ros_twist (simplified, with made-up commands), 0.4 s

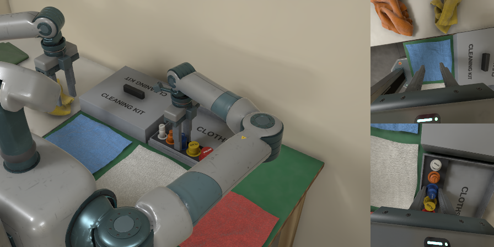R 616 25 41, 0 0 -100, 100 0 0, 40. L 441 353 188, 0 -1 -100, 100 0 0, 49. Base. Camera -268 -618 1048, 62 44 -65, 58 -81 0

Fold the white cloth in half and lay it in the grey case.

right_twist: {linear: {x: -0.001, y: 0.001, z: 0.025}, angular: {x: 0.00, y: 0.00, z: 0.00}}
right_gripper: {position: 0.040}
left_twist: {linear: {x: -0.001, y: -0.023, z: -0.009}, angular: {x: 0.00, y: 0.00, z: 0.00}}
left_gripper: {position: 0.049}
cmd_vel: {linear: {x: 0.000, y: 0.000}, angular: {z: 0.000}}
